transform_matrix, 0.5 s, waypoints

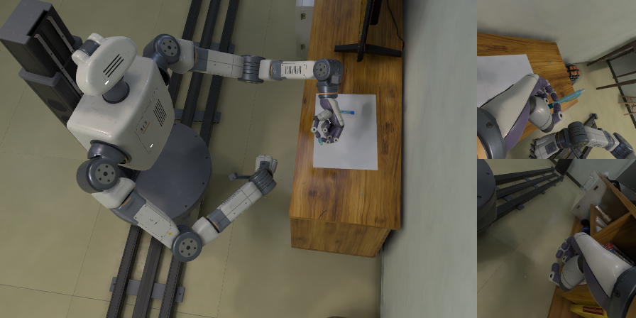R 415 101 276, -8 5 -100, -22 97 7, 4, tips 17 33 106, 18 61 108, 6 43 74, -10 41 65, -21 39 59. L 613 137 566, -35 -87 -35, -87 17 46, 0, tips 17 -35 106, 19 -55 108, 6 -45 62, -10 -43 56, -22 -42 51. Base. Camera 757 -555 1856, -25 39 -89, 93 34 -12
right matrix: -0.972 -0.222 -0.079 0.415 -0.226 0.973 0.050 0.101 0.066 0.067 -0.996 0.276; gripper: 0.004; thumb: 0.017 0.033 0.106; index: 0.018 0.061 0.108; middle: 0.006 0.043 0.074; ring: -0.010 0.041 0.065; little: -0.021 0.039 0.059
left matrix: 0.339 -0.873 -0.352 0.613 -0.464 0.170 -0.869 0.137 0.818 0.458 -0.347 0.566; gripper: 0.000; thumb: 0.017 -0.035 0.106; index: 0.019 -0.055 0.108; middle: 0.006 -0.045 0.062; ring: -0.010 -0.043 0.056; little: -0.022 -0.042 0.051
base: 0.000 0.000 0.000

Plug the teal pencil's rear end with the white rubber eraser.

right matrix: -0.972 -0.222 -0.078 0.415 -0.226 0.973 0.051 0.101 0.065 0.067 -0.996 0.158; thumb: 0.017 0.034 0.106
left matrix: 0.338 -0.873 -0.352 0.614 -0.463 0.171 -0.870 0.137 0.819 0.457 -0.346 0.565; thumb: 0.018 -0.041 0.103; index: 0.020 -0.050 0.105; ring: -0.011 -0.043 0.055; little: -0.021 -0.041 0.052
